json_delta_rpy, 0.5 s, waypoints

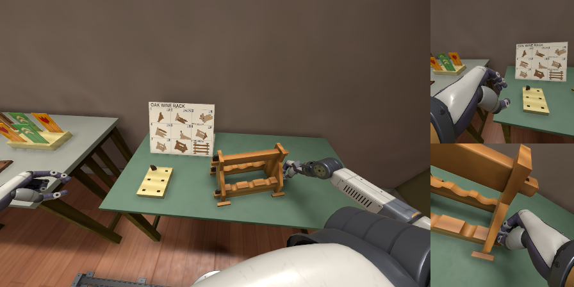R 362 -503 868, 2 29 -96, 92 -37 -9, 0, tips 16 43 124, 24 50 125, 6 48 124, -10 42 56, -22 42 51. L 526 320 1082, 22 -57 -79, -96 0 -27, 26, tips 15 -26 124, 23 -67 126, 6 -68 125, -10 -40 66, -21 -39 60. Base. Head -23 44. Camera 123 -31 1493, 66 -28 -69, -39 -92 0

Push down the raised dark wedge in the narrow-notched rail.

{"right": {"position": {"x": -5.7, "y": 1.3, "z": -31.7}, "rotation": {"roll": 0.3, "pitch": 0.6, "yaw": 0.0}, "thumb": {"thumb_x": 0.6, "thumb_y": 14.1, "thumb_z": -5.3}, "index": {"index_x": -1.5, "index_y": -5.8, "index_z": -2.3}, "middle": {"middle_x": -0.4, "middle_y": -4.0, "middle_z": -1.5}, "ring": {"ring_x": 0.0, "ring_y": 1.3, "ring_z": -0.7}, "little": {"little_x": 0.6, "little_y": -0.5, "little_z": 0.1}}, "left": {"position": {"x": 1.6, "y": -1.0, "z": 0.2}, "rotation": {"roll": 0.1, "pitch": 0.1, "yaw": 0.0}, "index": {"index_x": 0.0, "index_y": -0.1, "index_z": 0.0}, "middle": {"middle_x": 0.0, "middle_y": -0.1, "middle_z": 0.0}, "ring": {"ring_x": 0.5, "ring_y": -0.4, "ring_z": -0.6}, "little": {"little_x": 0.2, "little_y": 0.6, "little_z": 0.7}}, "base": {"forward": -0.3, "left": -0.5, "turn_left": 0.0}, "head": {"pan": 0.1, "tilt": 0.0}}
